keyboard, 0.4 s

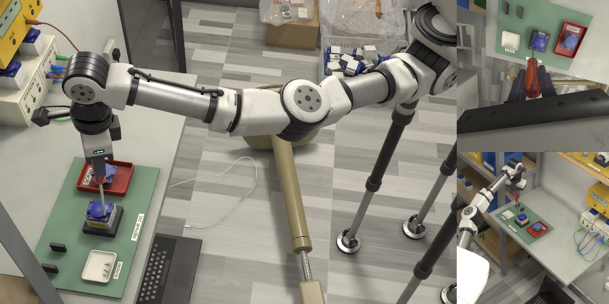R -244 811 598, -10 99 -2, -31 -1 95, 22. Base. Camera 1066, 0 79 61, 100 0 0

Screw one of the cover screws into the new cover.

> r6 x22
